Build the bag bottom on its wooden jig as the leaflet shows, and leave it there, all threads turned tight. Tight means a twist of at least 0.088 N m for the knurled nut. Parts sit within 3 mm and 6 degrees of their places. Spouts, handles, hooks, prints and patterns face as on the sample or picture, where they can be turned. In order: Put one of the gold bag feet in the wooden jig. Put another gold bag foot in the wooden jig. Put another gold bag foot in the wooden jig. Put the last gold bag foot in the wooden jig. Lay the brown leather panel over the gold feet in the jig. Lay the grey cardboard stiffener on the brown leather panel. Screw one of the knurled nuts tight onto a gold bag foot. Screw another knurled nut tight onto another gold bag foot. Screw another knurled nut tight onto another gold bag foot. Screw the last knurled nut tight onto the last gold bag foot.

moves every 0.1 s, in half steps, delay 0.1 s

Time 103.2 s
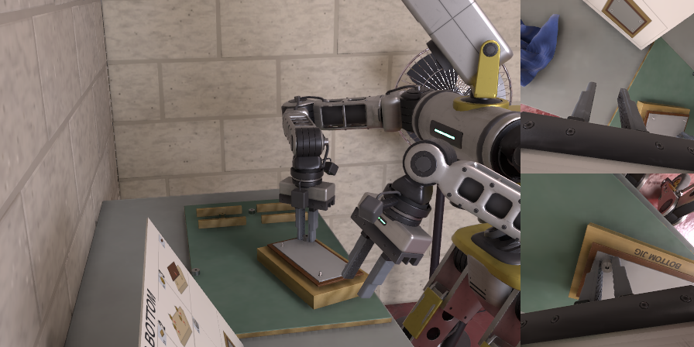C518 R521636538500600499581500441015e522583610 L532611440458590508456472586033e612589401

R500500500500610500500
R500500500500610500500
R500500500499612498500
R500500500499612498500
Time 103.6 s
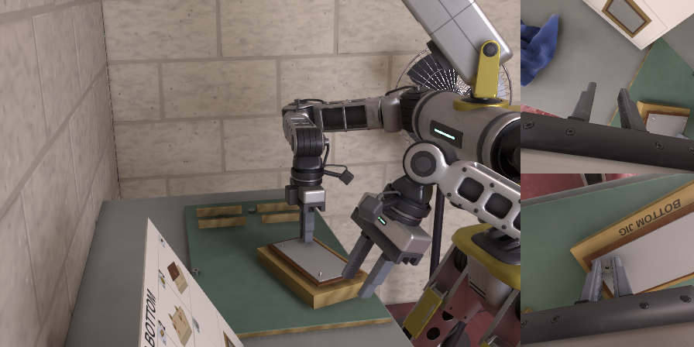C518 R521636538499600500511500401015e522585610 L532611440458590508456472586033e612589401

R500500500500610500500
R500500500500610500500
R500500500500610500500e500502500
R502500499500610500500
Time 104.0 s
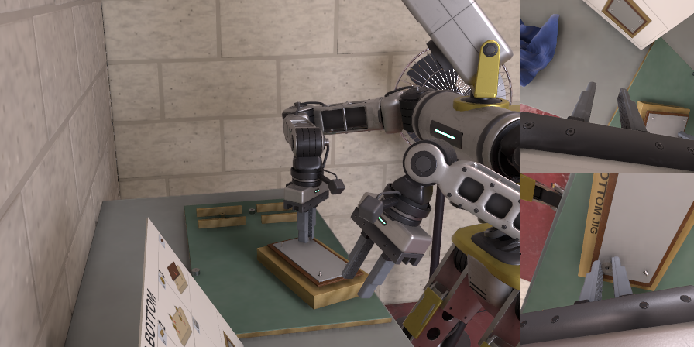C518 R521636538500600500433499426015e522587610 L532611440458590508456472586033e612589401

R502500499500610500500
R502500499499610498500
R500500500499610498500
R500500500499610498500
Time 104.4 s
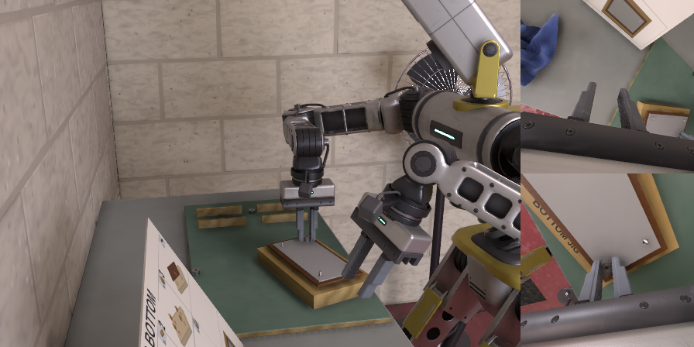C518 R521636538500600500401500489015e523589609 L532611440458590508456472586033e612589401

R502500499500610500500
R502500499500610500500
R499500498500610500500
R499500498500610500500
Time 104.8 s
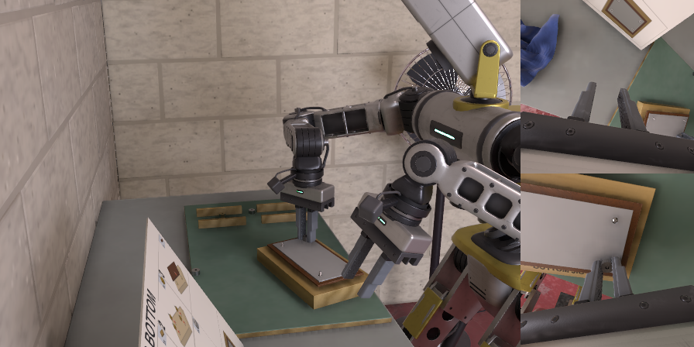C518 R521636538500600500432500574015e523591609 L532611440458590508456472586033e612589401

R500500500500610500500e502506499
R500500500500612500500
R500500500499612498500
R500500500500610500500
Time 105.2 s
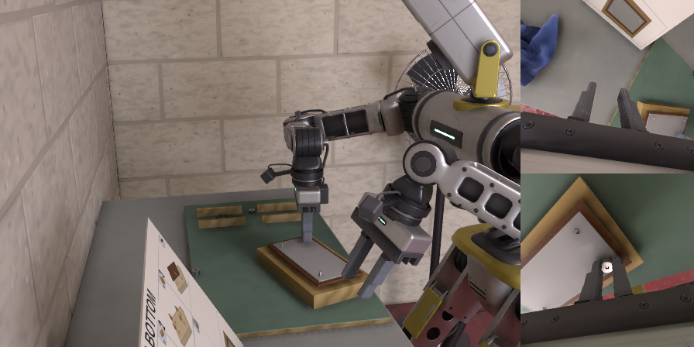C518 R521636538500600500510500600015e523593609 L532611440458590508456472586033e612589401

R500500500500610500500
R500500500500610500500
R500500500500610500500
R500500500500602500510e501504502
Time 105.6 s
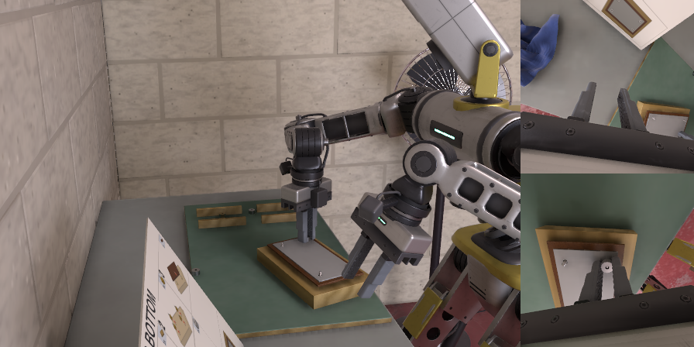C518 R521636538500600499580500560015e524596609 L532611440458590508456472586033e612589401

R500500500499564498500
hold
R500500500502504499500
hold
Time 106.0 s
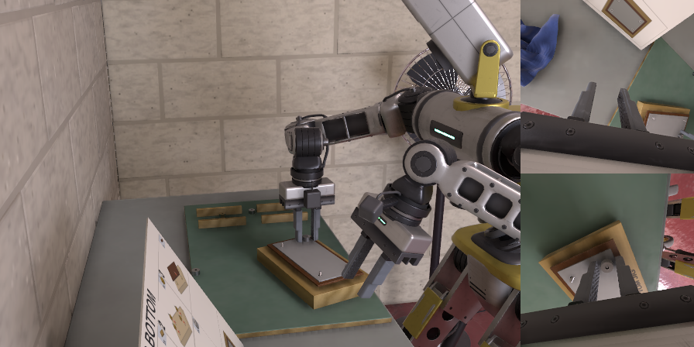C518 R521636538500600499597500525025e524596609 L532611440458590508456472586033e612589401

hold
hold
R500500500498452501500
R500500500498406501500
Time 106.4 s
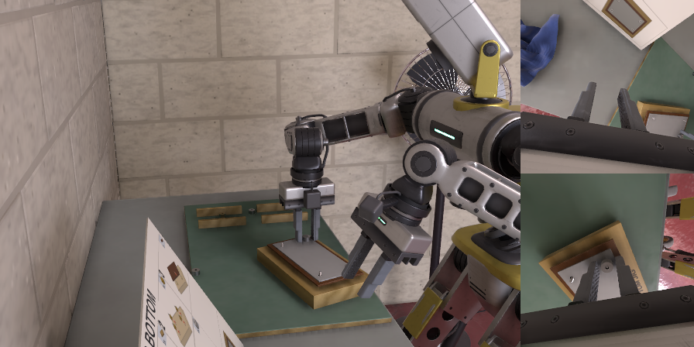C518 R521636538501600499597500525025e524596608 L532611440458590508456472586033e612589401

R500500500500392500500
R500500500500390500500
R500500500500390500500
R500500500501390502500
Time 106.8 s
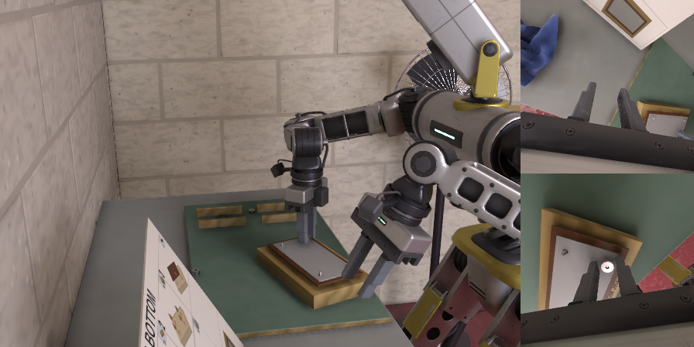C518 R521636537501600499544500590025e524594609 L532611440458590508456472586033e612589401

R500500500498390501500
R500498500498390501500
R500500500500390500500
R500500500500390500500
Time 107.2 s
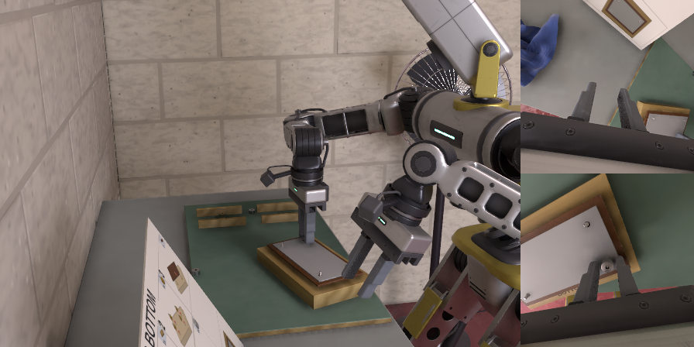C518 R521636538500600500463501593025e523592609 L532611440458590508456472586033e612589401

R500500500500390500500
R500500500498390501500
R500500500498388501500
R500500500500390500500
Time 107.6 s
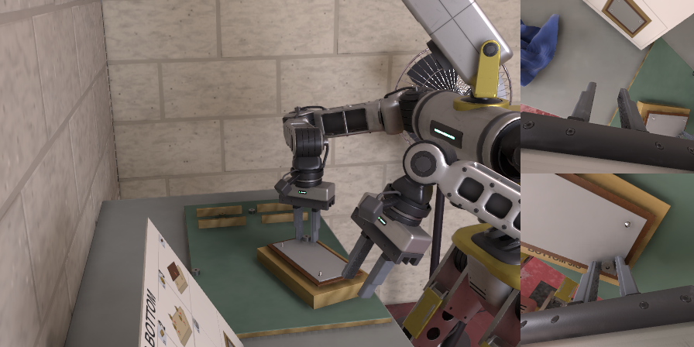C518 R521636538500600500406500535025e523590609 L532611440458590508456472586033e612589401

R500500500501390502500
R500500500500390500500
R500500500500390500500e498484504
R500500500500390500500
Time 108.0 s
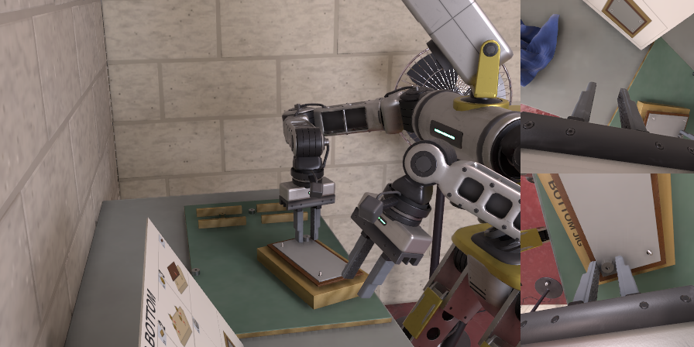C518 R521636538500600500411500454025e523588609 L532611440458590508456472586033e612589401

R500500500498390501500
R500500500498390501500
R498500501500390500500
R500500500500390500500
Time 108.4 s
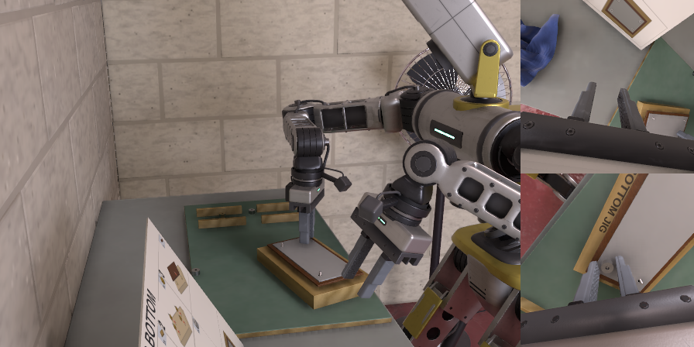C518 R521636538500600499464499407025e522586610 L532611440458590508456472586033e612589401

R500500500500390500500
R500500500501388502500
R499500498501390502500
R500500500500390500500
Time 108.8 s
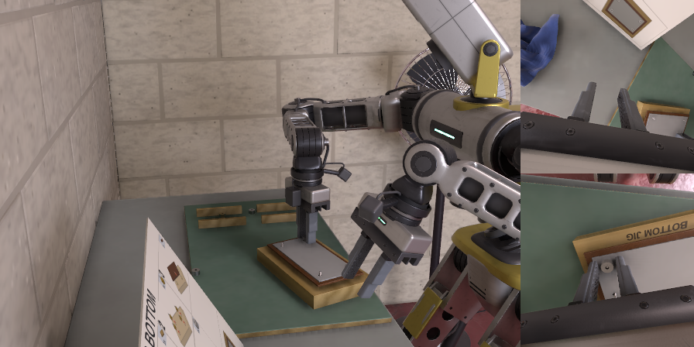C518 R521636538500600499555500416025e522585610 L532611440458590508456472586033e612589401

R500500500500390500500
R500500500500398500500
R500500500500436500500
R500500500500476500500
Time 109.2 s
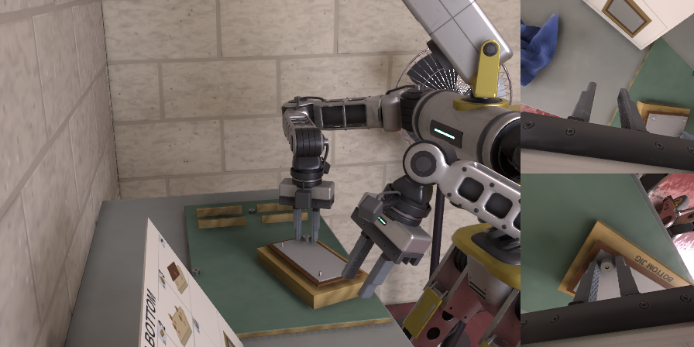C518 R521636537500600499597500477025e522584610 L532611440458590508456472586033e612589401

hold
R500500500500500500475
hold
hold
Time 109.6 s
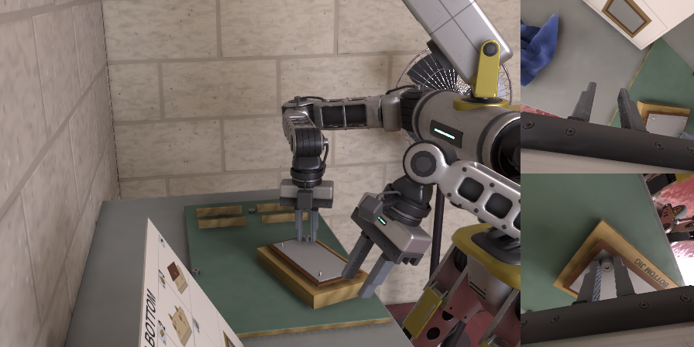C518 R521636537500600499598500482016e522583610 L532611440458590508456472586033e612589401

hold
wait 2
R500500500500548500500
R500500500500594500500
R500500500500608500500e500502500
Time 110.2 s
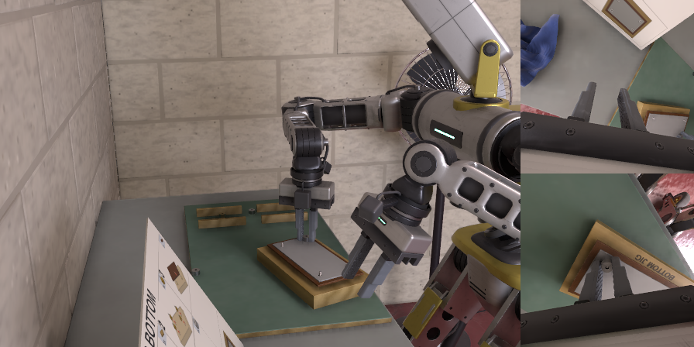C518 R521636538500600499591500458015e522584610 L532611440458590508456472586033e612589401

R500500500500610500500
R500500500500610500500
R500500500499610498500
R500500500499610498500
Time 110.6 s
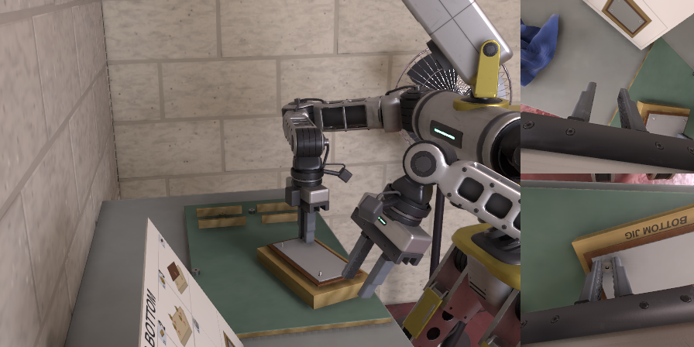C518 R521636538499600500541500409015e522585610 L532611440458590508456472586033e612589401

R500500500500610500500
R502500499500610500500
R502500499500610500500e499498498
R502500499499610498500
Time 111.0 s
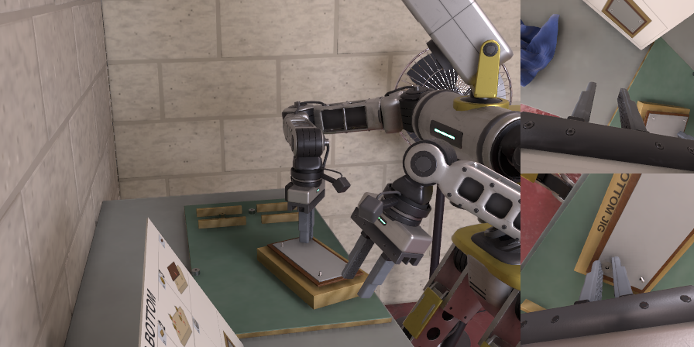C518 R521636538499600500460500409015e522587610 L532611440458590508456472586033e612589401

R502500499499610498500
R500500500499610498500
R502500499500610500500
R502500499500612500500
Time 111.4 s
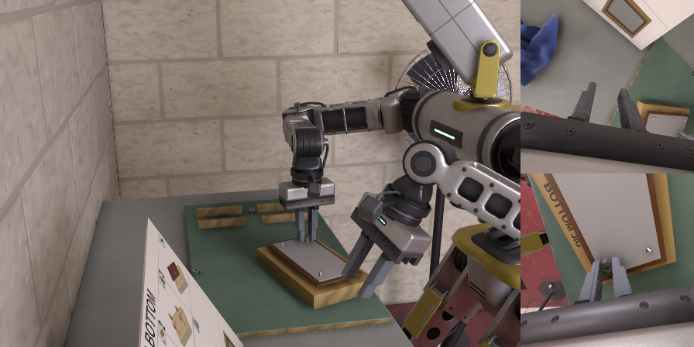C518 R521636538500600500402500478015e522588610 L532611440458590508456472586033e612589401

R500500500500610500500
R499500498499610498500
R499500498499610498500
R500498500500610500500
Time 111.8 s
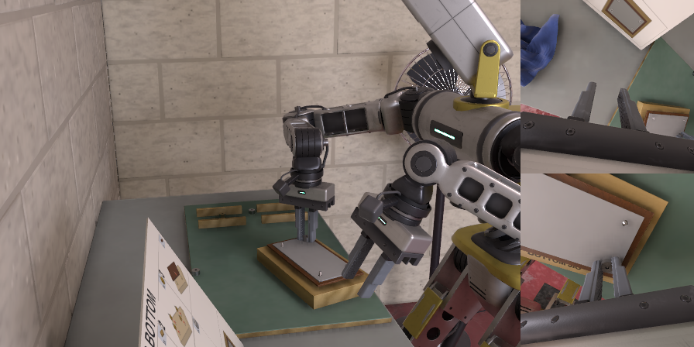C518 R521636538500600500413500549015e523590609 L532611440458590508456472586033e612589401

R500500500500610500500
R500500500500610500500
R500500500500612500500
R500500500500612500500
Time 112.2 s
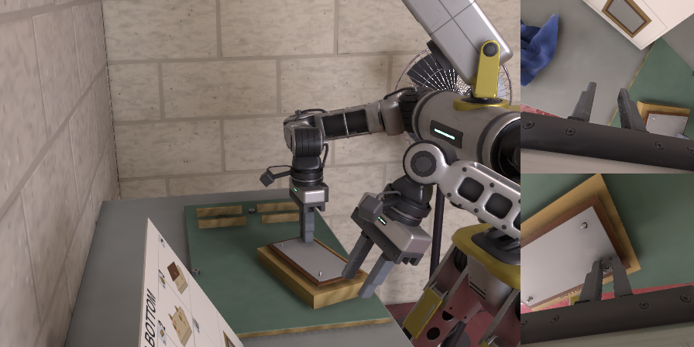C518 R521636538501600499488501599015e523592609 L532611440458590508456472586033e612589401

R499498498500610500500
R499500498502610499500e499504496
R500500500502610499500
R500500500500610500500
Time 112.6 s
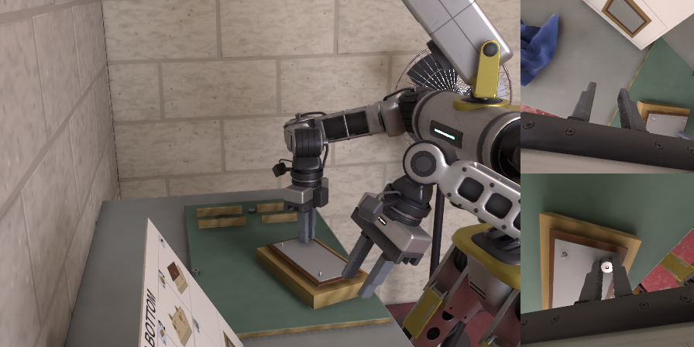C518 R521637537501600500566500575015e524595609 L532611440458590508456472586033e612589401

R500500500500602500500
R500498500500564500500
hold
R500500500500504500500
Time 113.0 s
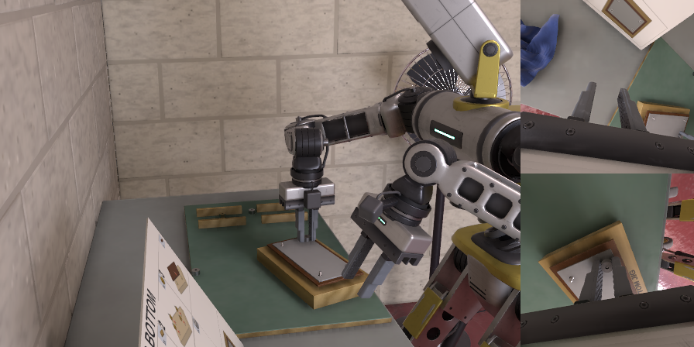C518 R521636538500600499596500526015e524597608 L532611440458590508456472586033e612589401

hold
hold
R500500500500500500510
hold
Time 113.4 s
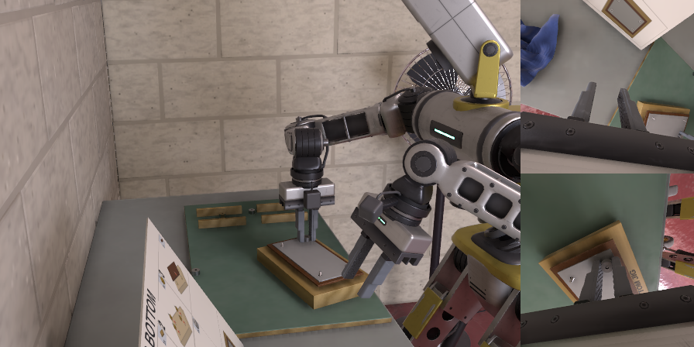C518 R521637538500600499597500525015e524597608 L532611440458590508456472586033e612589401

hold
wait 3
R500500500500452500500
R500500500500406500500
R500498500500392500500
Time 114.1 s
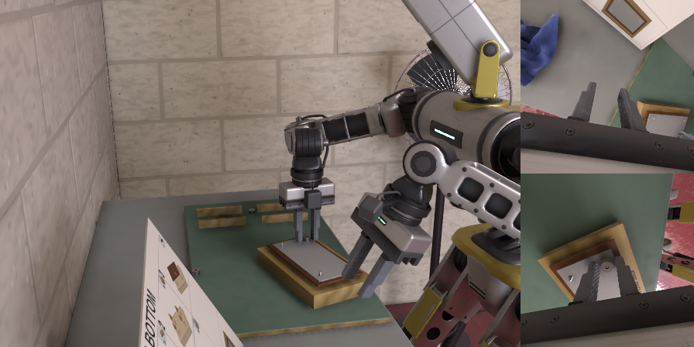C518 R521637537500600499592500538025e524596608 L532611440458590508456472586033e612589401

R500500500500390500500
R500500500498390501500
R500500500498390501500
R501500502500390500500
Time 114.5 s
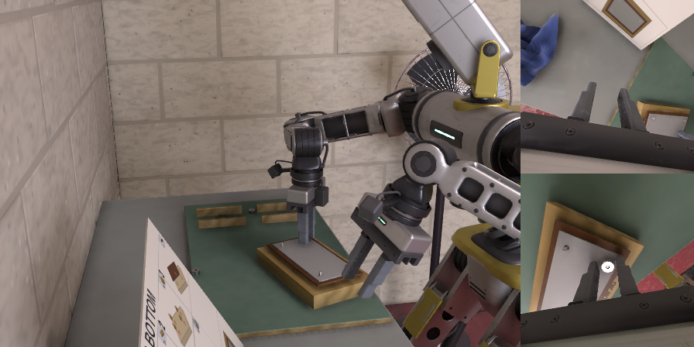C518 R521636537501600499535500594025e524594609 L532611440458590508456472586033e612589401

R500500500500390500500
R500500500500390500500
R500500500500390500500
R500500500498390501500
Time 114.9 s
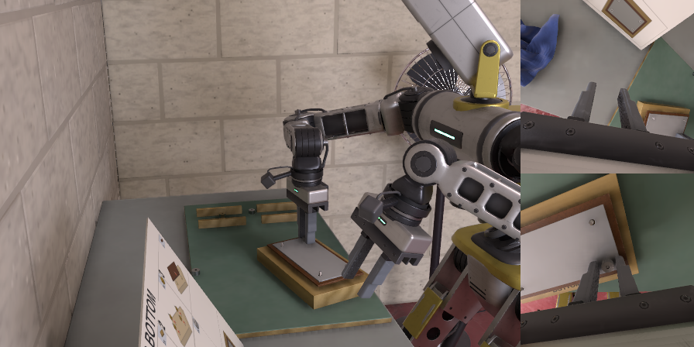C518 R521636538501600500454500589025e523592609 L532611440458590508456472586033e612589401

R498500501498390501500e498484504
R500500500500390500500
R500500500500390500500
R500500500500388500500
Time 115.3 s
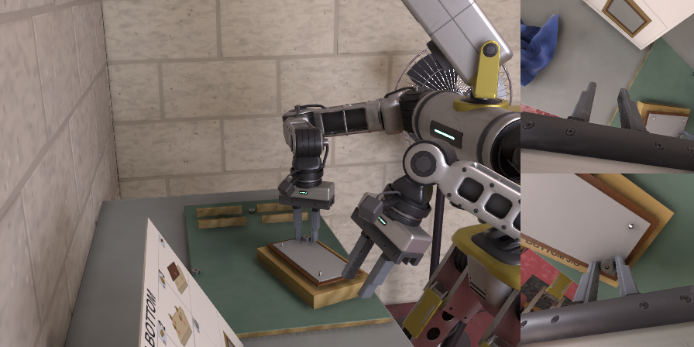C518 R521636538500600500403500526025e523589609 L532611440458590508456472586033e612589401

R500500500498388501500
R499500498498390501500
R500500500500390500500
R500500500500390500500
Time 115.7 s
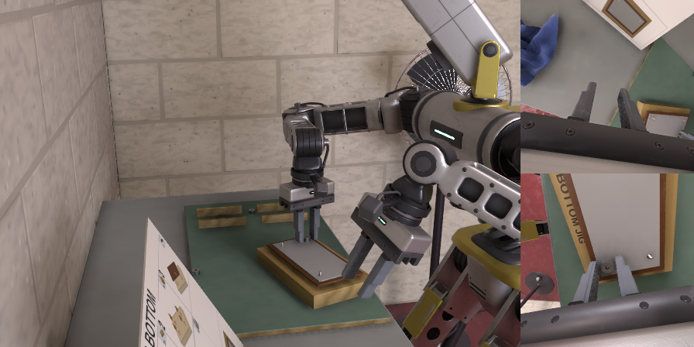C518 R521636538500600499417499445025e522588610 L532611440458590508456472586033e612589401

R500500500500390500500
R500500500500390500500
R500500500498390501500
R500500500498390501500e500486503
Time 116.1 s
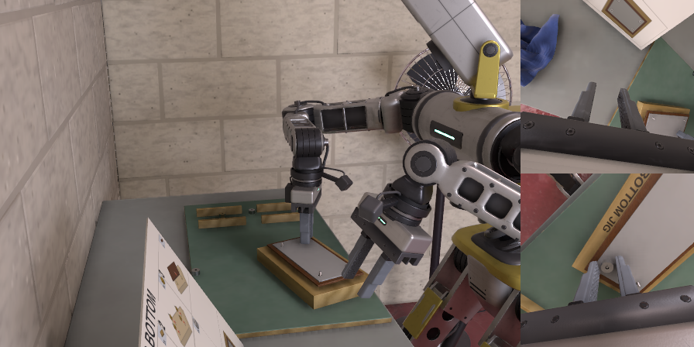C518 R521636538500600500485500401025e522586610 L532611440458590508456472586033e612589401

R500500500501390502500
R500500500501390502500
R500500500500390500500
R500498500500390500500
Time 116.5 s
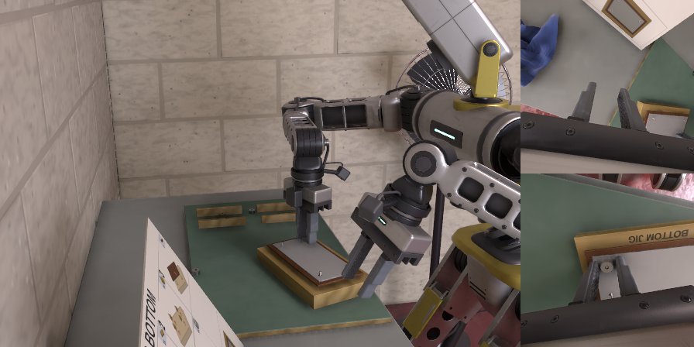C518 R521637537500600499563500422025e522584610 L532611440458590508456472586033e612589401

R500500500500398500500
R500500500500436500500
R500500500500476500500
hold
